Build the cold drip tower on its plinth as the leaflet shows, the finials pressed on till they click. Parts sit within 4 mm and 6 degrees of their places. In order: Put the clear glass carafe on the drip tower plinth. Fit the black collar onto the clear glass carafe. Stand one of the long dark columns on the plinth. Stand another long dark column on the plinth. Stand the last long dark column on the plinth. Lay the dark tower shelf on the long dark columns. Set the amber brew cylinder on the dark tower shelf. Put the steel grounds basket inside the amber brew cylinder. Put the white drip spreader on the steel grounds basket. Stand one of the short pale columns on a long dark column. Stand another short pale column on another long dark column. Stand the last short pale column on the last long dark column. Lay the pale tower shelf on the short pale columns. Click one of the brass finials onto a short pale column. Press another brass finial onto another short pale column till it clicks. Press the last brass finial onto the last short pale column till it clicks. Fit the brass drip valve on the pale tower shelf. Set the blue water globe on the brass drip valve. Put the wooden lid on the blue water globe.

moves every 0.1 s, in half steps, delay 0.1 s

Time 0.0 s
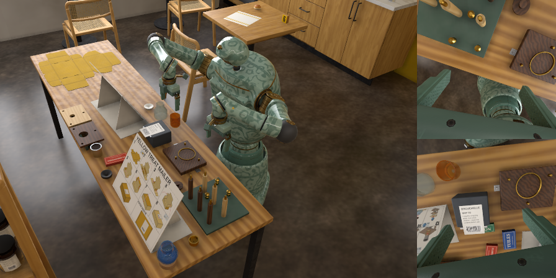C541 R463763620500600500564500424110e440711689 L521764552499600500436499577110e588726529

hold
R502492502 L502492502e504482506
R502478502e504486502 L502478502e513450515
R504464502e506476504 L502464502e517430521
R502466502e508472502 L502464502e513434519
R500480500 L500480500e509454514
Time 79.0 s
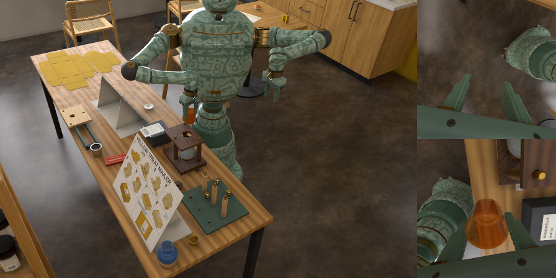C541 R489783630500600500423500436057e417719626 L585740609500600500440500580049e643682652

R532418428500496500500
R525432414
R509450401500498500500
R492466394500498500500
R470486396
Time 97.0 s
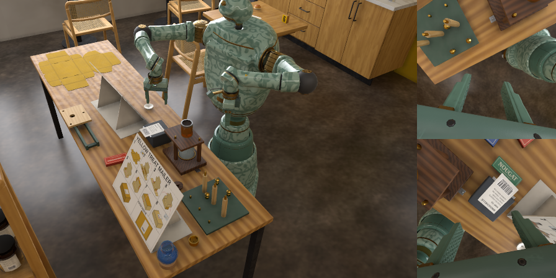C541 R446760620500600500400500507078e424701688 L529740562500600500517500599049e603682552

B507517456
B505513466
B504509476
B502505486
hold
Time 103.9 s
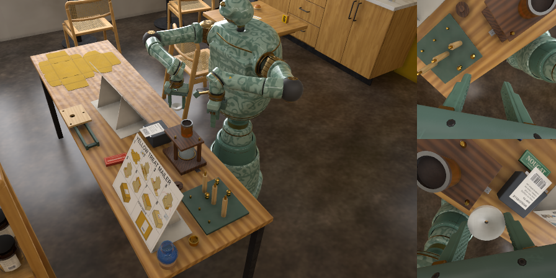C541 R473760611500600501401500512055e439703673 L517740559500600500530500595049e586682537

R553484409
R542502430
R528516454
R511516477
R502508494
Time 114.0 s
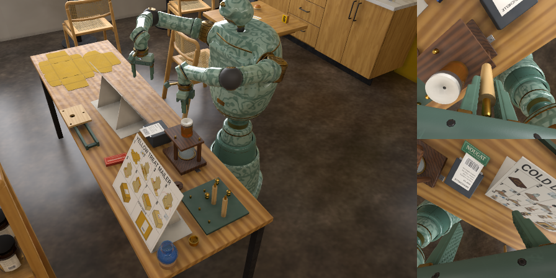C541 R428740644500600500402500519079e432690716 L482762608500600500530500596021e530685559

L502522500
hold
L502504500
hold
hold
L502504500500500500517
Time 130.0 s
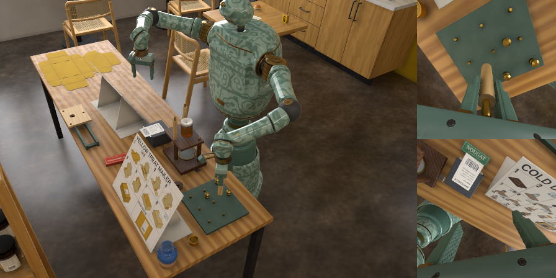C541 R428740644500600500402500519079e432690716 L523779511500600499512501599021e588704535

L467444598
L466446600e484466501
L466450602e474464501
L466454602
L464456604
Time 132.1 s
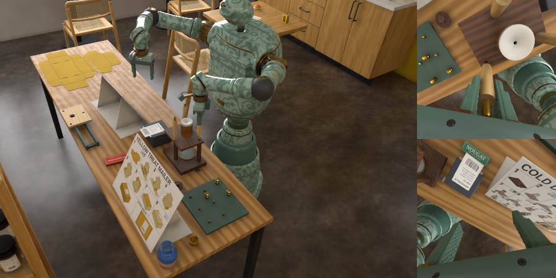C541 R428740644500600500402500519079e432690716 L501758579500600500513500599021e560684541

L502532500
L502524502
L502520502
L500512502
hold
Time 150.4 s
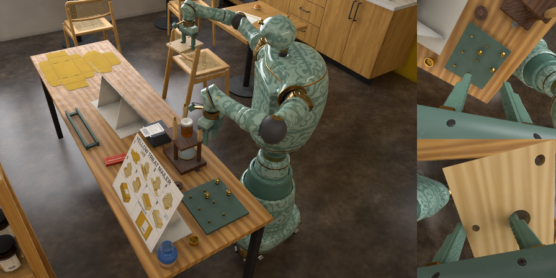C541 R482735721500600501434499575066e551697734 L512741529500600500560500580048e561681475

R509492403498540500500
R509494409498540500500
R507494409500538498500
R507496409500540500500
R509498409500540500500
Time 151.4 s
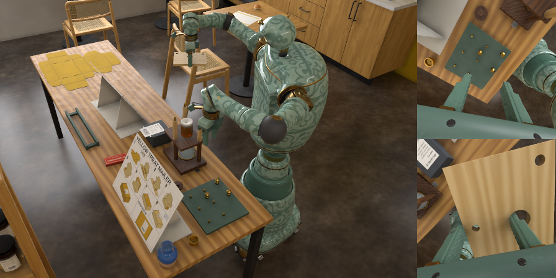C541 R486733673500600500500500600066e535695725 L512741529500600500560500580048e560681475

R507502411500540500500
R507502409500540500500
R509504409500538500500
R509504411500538500500
R509506411498540500500
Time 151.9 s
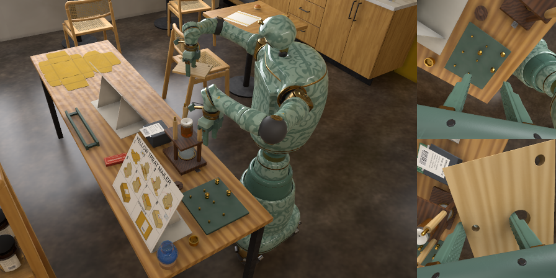C541 R488734649500600501535499594066e521696712 L512741529500600500560500580048e560681475

R509506411498540500500
R509508411500540500500
R509508411500540500500
R507508409500538500500
R509512403500538500500
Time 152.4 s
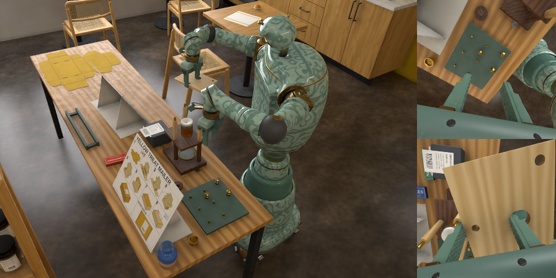C541 R490737626500600500566500575066e509700695 L512741529500600500560500580048e560681475

R510514397500536502500
R510518393500530502500
R510520397500522500500e483510405
R507524417498512500500e492510428
R505524444e497514450
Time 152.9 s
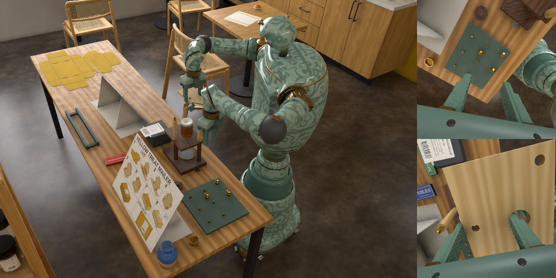C541 R492742599500600501583499555066e502704670 L512741529500600500560500580048e560681475

R502514472
R502506492500500500500
hold
hold
hold
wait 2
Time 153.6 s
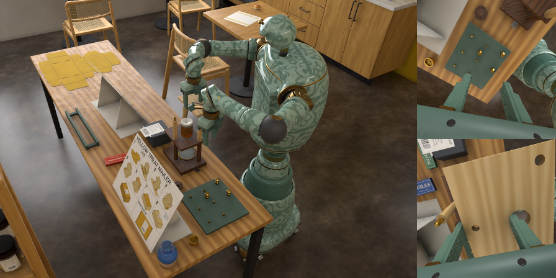C541 R492744594500600500584500554066e502706663 L512741529500600500560500580048e561681475

R502496504
hold
hold
R500498500
hold
R498498498
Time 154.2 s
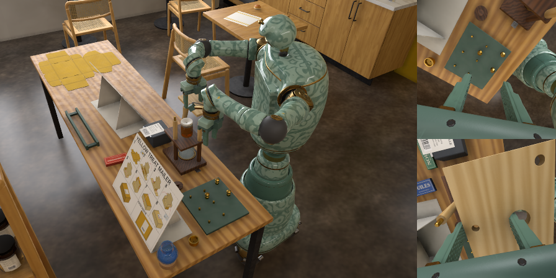C541 R492744594500600500584500554066e502705664 L512741529500600500560500580048e561681475

R483498489
R467500476
R452502467
R448504465500502500500
R450506467
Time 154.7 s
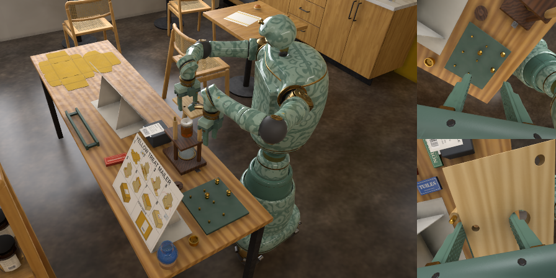C541 R485745589501600501584499554066e502704658 L512741529500600500560500580048e560681475

R456510470
R467512478
R477514483
R490516493
R498518498
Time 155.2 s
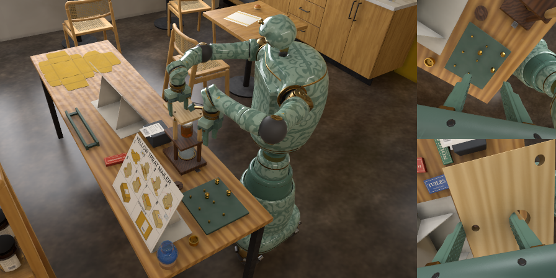C541 R475748583501600501584499554066e503704649 L512741529500600500560500580048e560681475

R502522500
R502528500
R500530500
R500530500
R500518502
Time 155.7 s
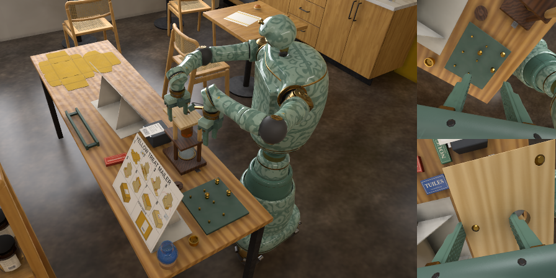C541 R475756583500600500584499554066e503708648 L512741529500600500560500580048e561681475

hold
hold
R502500500
R502500500500500500513
hold
hold
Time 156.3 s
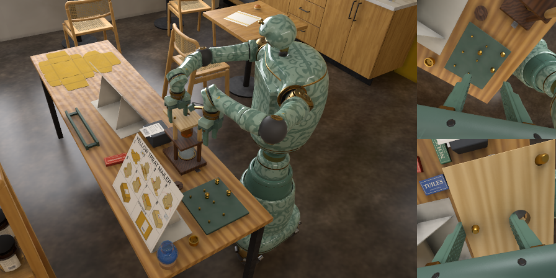C541 R475757583500600500584500554071e503709649 L512741529500600500560500580048e561681475

hold
hold
hold
R500476502 L507522510
R500450508 L513548517
R502432530 L519574525
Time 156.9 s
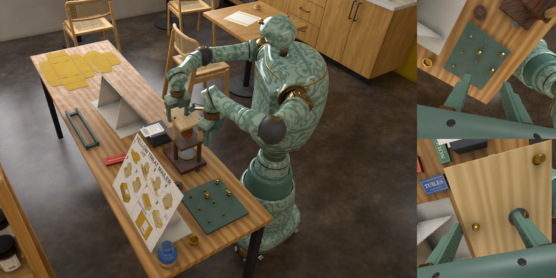C541 R475754583500600500584500554079e503708649 L513744530500600500560500580048e560682475

R501430558 L522592527
R501440584 L522602529
R502454600 L522604529
R502466608e506490600 L520604527
R502474610 L519606525
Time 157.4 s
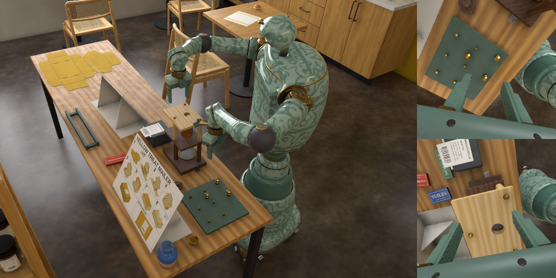C541 R475739602500600500584500554079e502699664 L517769537500600500560500580048e554693477

R500480612 L517606523
R500484612 L517606521
R502490614 L515604517
R502494614 L513600515
R502498614 L509582510
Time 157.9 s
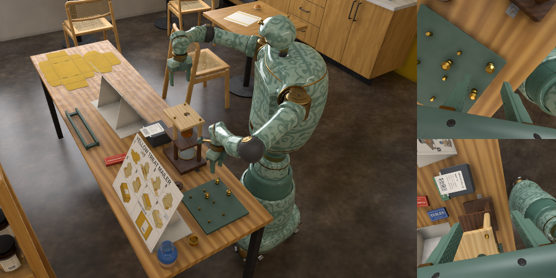C541 R475735630500600500584500554079e507697690 L521797542500600500560500580048e546709481

R500502612500500500500 L506560504
R500508610 L502532502
R502514602
R502522580 L500500500
R501524554
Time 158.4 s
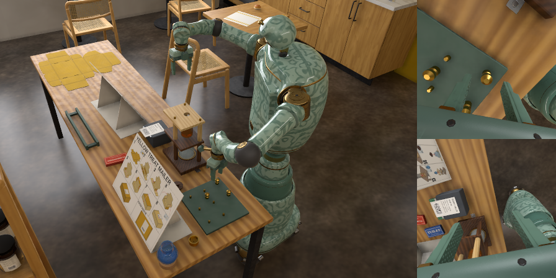C541 R476737658500600500584501554079e520698711 L522808544500600500560500580048e545718484

R499516526
R500506508
hold
hold
hold
L506520498
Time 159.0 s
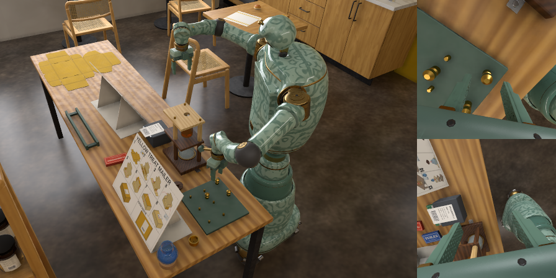C541 R476740663500600500584500554079e523700715 L522808543500600500560500580048e545718484

L508540498
L508548498
L504540500
L502524500
L500508500
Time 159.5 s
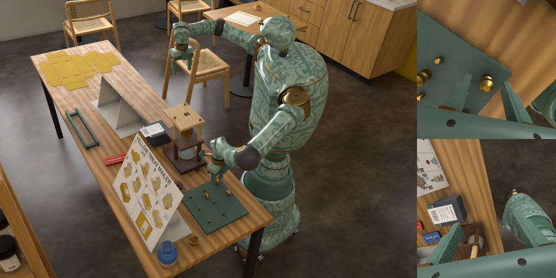C541 R475740663500600500584500554079e523700715 L523816543500600500560500580048e545724486

hold
L500500500500502500464
hold
hold
hold
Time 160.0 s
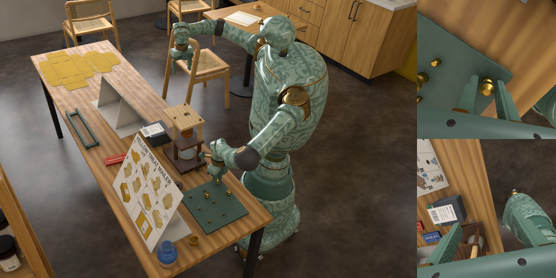C541 R475740663500600500584500554079e523700715 L523818543500600500560500580020e545724486

hold
hold
L502472502500500500490e498478494
L502442504e497460490
L503416514e493448490
L508404528e488444497
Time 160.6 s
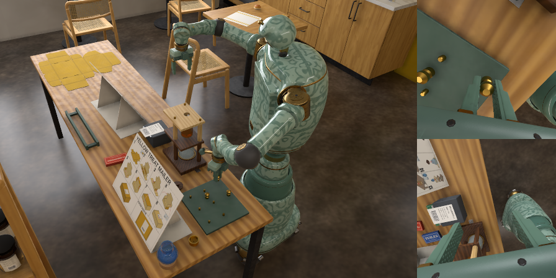C541 R475740663500600500584500554079e523700715 L523810544500600500560500580020e545720485

L510398543e477442511
L509400556e467442524
L510406566e458444538
L508410572502498500500e457440546
L502414574
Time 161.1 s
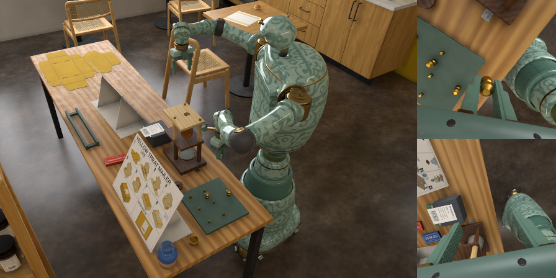C541 R476740663500600500584500554079e523700715 L526785557500600500560500580020e539706489

L496418576
L490420581
L484422581
L474424580
L466428578
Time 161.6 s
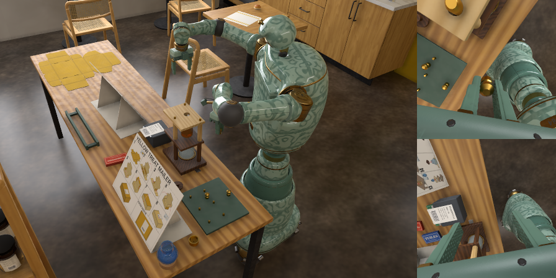C541 R475740663500600500584500554079e523700715 L524764577500600500560500580020e528689506

L458432576
L448434575
L436438570
L427444564
L419454557
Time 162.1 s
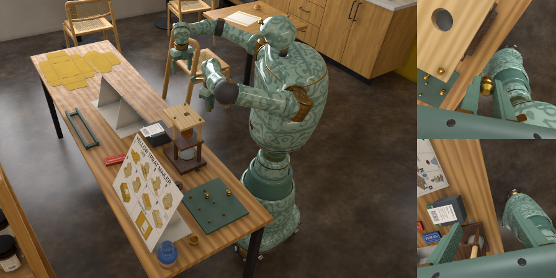C541 R476740663500600500584500554079e523700715 L510747596501600500560499580020e524679524

L411462549
L402476540
L403490529
L423512516498500502500
L450524507
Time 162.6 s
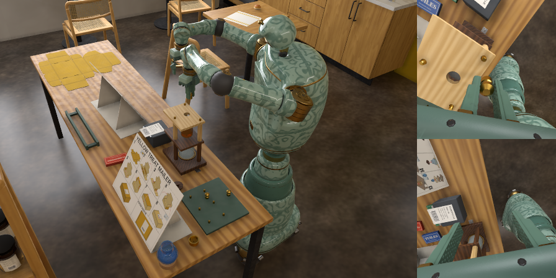C541 R475740663500600500584500554079e523700715 L487740607501600501560499580020e522680542

L476522499
hold
hold
hold
L500510504
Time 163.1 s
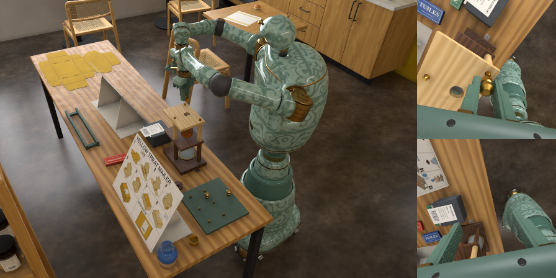C541 R475740663500600500584500554079e523700715 L482743608500600500560500580020e521685546

L502520506
L502524504
L502522500
L502520500
L502518500
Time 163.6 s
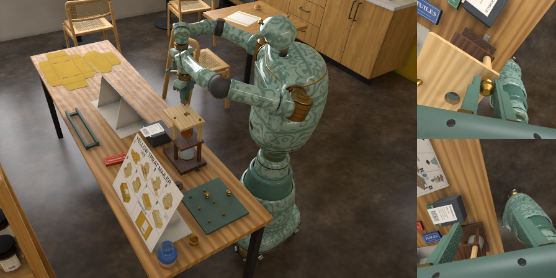C541 R475740663500600500584500554079e523700715 L482748609500600500560500580020e520687547

L502518500
L502520500
L502528500
L500534500
L500532500
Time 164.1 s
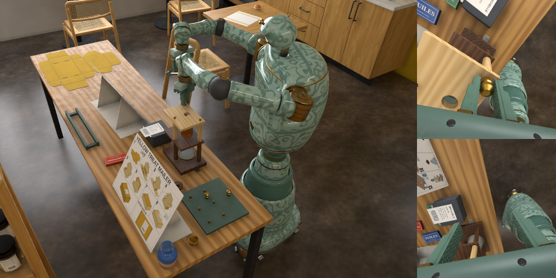C541 R476740663500600500584500554079e523700715 L483751609499600500560500580021e520689547

hold
hold
L500506498
L500494498
L500490500
hold
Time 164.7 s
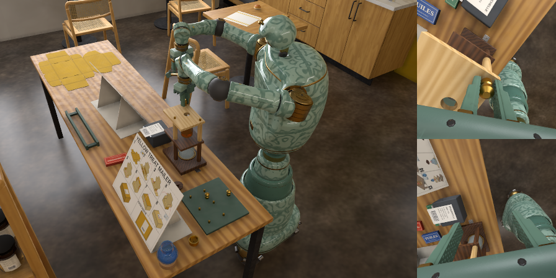C541 R475740663500600500584500554079e523700715 L482752609500600500560500580020e520690547

hold
hold
hold
L500502500
L502504500500500500520
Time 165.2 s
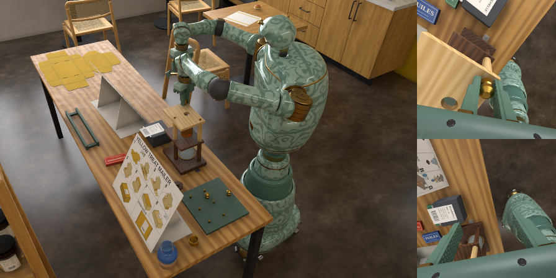C541 R475740663500600500584500554079e523700715 L482751609500600500560500580020e520689547

L502504500
hold
hold
hold
hold
L500478498
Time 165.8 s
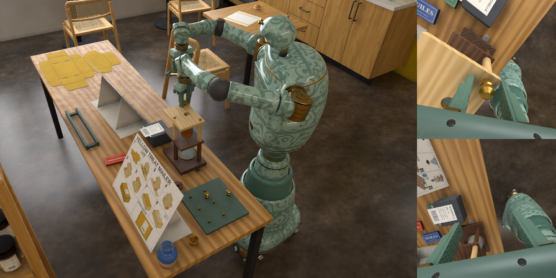C541 R475740663500600500584500554079e523700715 L482752609500600500560500580040e520690547

L500454498
L502434496
L505428488
L514432459500502500500
L522446429500504500500
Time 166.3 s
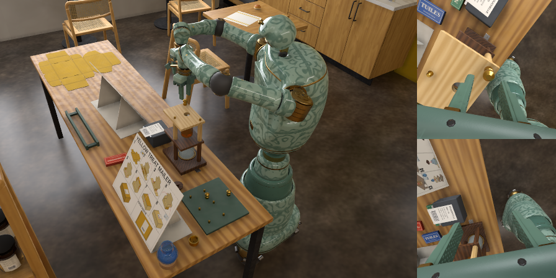C541 R475740663500600500584500554079e523700715 L483738607500600500560500580040e521683546

L529472404500506500500
L534496396500508500500
L536518396500508498500
L534530398500510498503
L532540400498510498500
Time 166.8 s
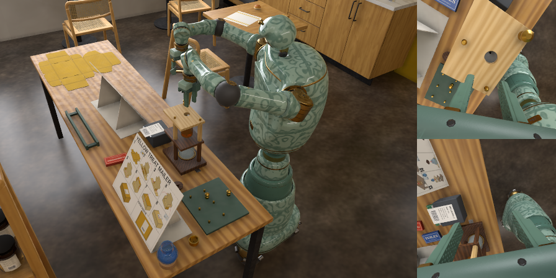C541 R476740663500600500584500554079e523700715 L491735582499600501565500576040e525678521

L533546402498510498500
L533552404498510498500
L533558406500510498500
L531562410500510498500
L529564414500510500504
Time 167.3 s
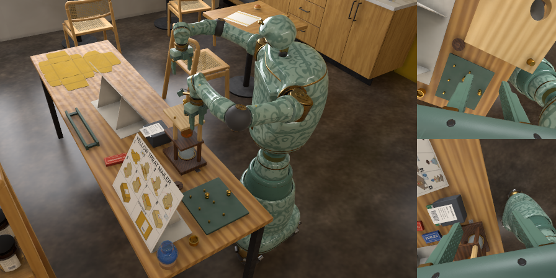C541 R475740663500600500584500554079e523700715 L498748558500600501572500570043e534687497

L527568418498510500500
L528572422498510500500
L526578426498510500500
L524582431500510498500
L523586437500510498500
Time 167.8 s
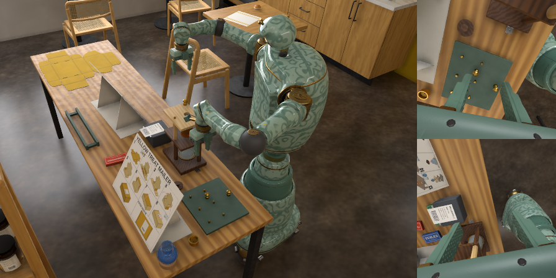C541 R476740663500600500584500554079e523700715 L505767537500600500578500563047e547700481

L521588441500510500500
L519594449500510500500
L516598457500508500500
L512600467498506502500
L509596475498504502500
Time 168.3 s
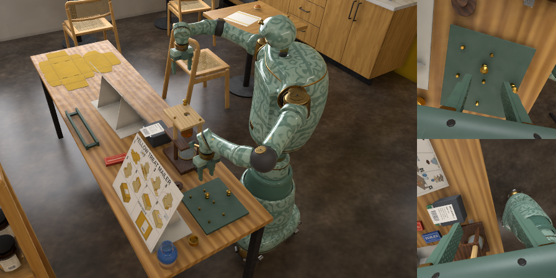C541 R476740663500600500584500554079e523700715 L509792523501600501583499556047e557714474

L507580486
L504558494500502500500
L502530500
hold
hold
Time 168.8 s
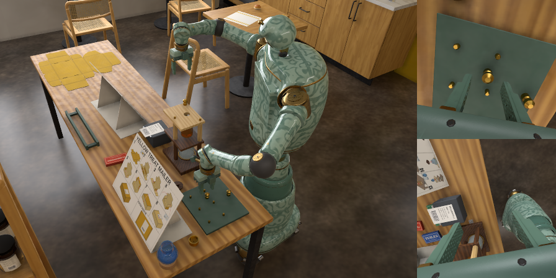C541 R475740663500600500584500554079e523700715 L510808521500600500584500554047e558722476

hold
hold
hold
L504520500
L506540500
L506548500
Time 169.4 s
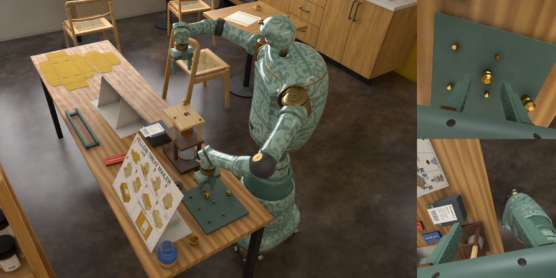C541 R476740663500600500584500554079e523700715 L511810521500600500584500555047e558723476

L502542500
L502526500
hold
hold
L500498500500500500465
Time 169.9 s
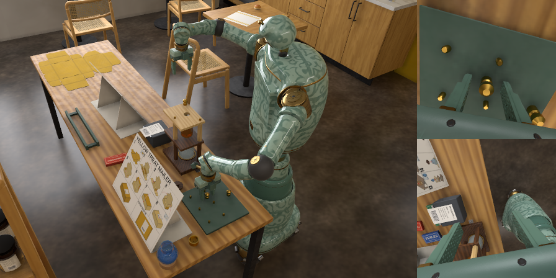C541 R475740663500600500584500554079e523700715 L511818521500600500584500555047e558727478

hold
hold
hold
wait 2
L500472500500500502500
L500440502
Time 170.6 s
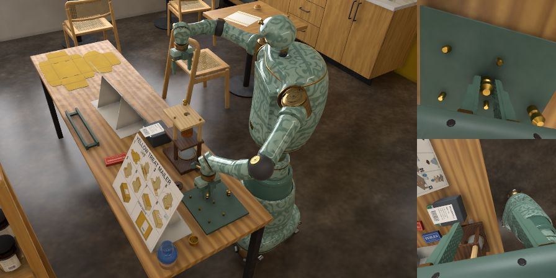C541 R475740663500600500584500554079e523700715 L511817521500600500584500555020e557727478

L496410504
L493396510
L487388519
L481388527e480444501
L476390535
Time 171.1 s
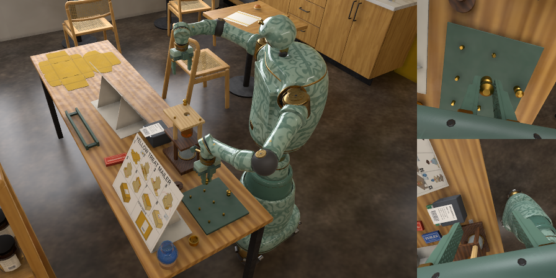C541 R476740663500600500584500554079e523700715 L509793524499600500584501554020e559717474

L472394544
L469400550
L463404554
L459408560
L458414566
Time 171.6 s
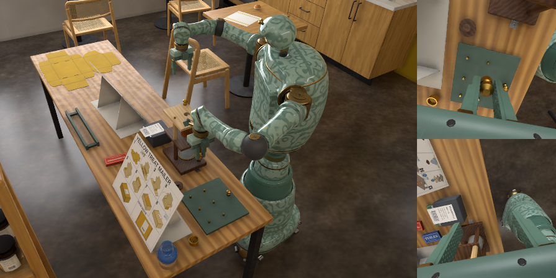C541 R475740663500600500584500554079e523700715 L501766536500600500584500554020e549704479

L456420571
L452424575
L448430579
L446438581
L447446585
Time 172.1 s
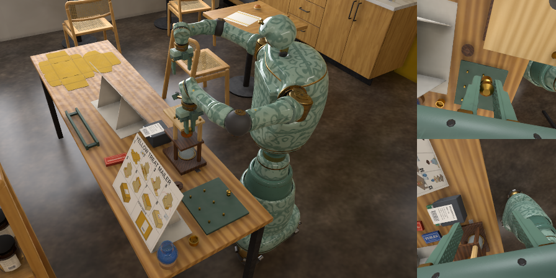C541 R475740663500600500584500554079e523700715 L489746555500600500584500554020e534691495

L445454587500498502500
L443470591
L445486587
L458512566
L474528540
